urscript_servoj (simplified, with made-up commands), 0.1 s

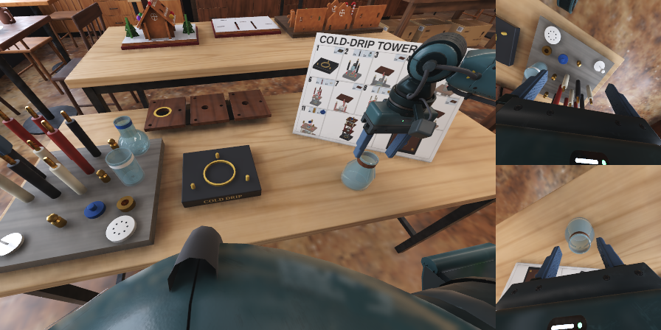R joints 97 80 -94 116 -88 93 -133, 377 -372 838, -1 -1 -100, 20 98 -1, 66. L joints 128 74 -100 115 111 -109 61, 351 340 986, 0 0 -100, -29 96 0, 110. Torso joints 252. Base. Head -11 49. Camera 106 -15 1176, 64 -12 -76, -19 -98 0
right: servoj([1.6871, 1.3917, -1.6347, 2.0198, -1.5294, 1.6190, -2.3163])
right: rq_move(101)
left: servoj([2.2320, 1.2887, -1.7467, 2.0115, 1.9384, -1.9039, 1.0655])
left: rq_move(0)
set_torso([0.252])
set_base([0.000, 0.000, 0.0000])
set_head([-0.1904, 0.8583])

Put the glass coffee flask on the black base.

right: servoj([1.6789, 1.3891, -1.6387, 2.0181, -1.5366, 1.6076, -2.3161])
